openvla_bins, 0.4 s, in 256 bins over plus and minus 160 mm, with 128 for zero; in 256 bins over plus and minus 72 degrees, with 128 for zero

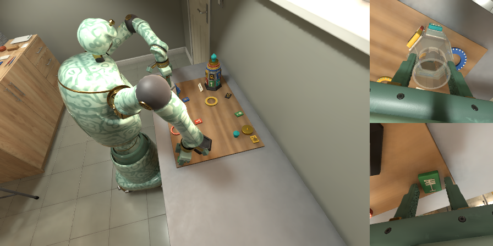R -18 176 839, -22 59 77, -6 78 -62, 45. L -103 -238 997, 11 62 78, -42 -68 60, 52. Base. Camera 787, -11 -62 -78

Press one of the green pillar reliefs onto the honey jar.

128 126 126 128 128 128 0 128 128 128 128 128 128 96 128 128 128
